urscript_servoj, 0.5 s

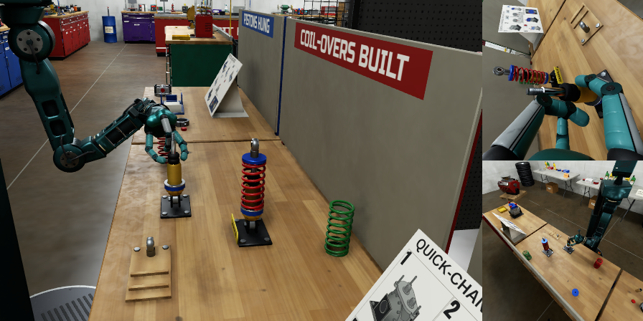R joints 21 3 123 -91 -76 -124, 307 -333 169, -14 -84 -52, 10 51 -85, 48, tips 0 30 107, 28 16 154, -30 18 155. Torso joints 608. Base. Camera -209 -1233 566, 60 71 -38, 77 -64 3
servoj([0.3648, 0.0534, 2.1421, -1.5838, -1.3283, -2.1725])
rq_move(172)
set_thumb([0.000, 0.030, 0.107])
set_index([0.028, 0.016, 0.154])
set_middle([-0.030, 0.018, 0.155])
set_torso([0.608])
set_base([0.000, 0.000, 0.0000])

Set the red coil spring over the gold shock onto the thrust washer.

rq_move(155)
set_index([0.035, 0.020, 0.153])
set_middle([-0.035, 0.020, 0.153])
set_base([0.000, 0.000, 0.0005])
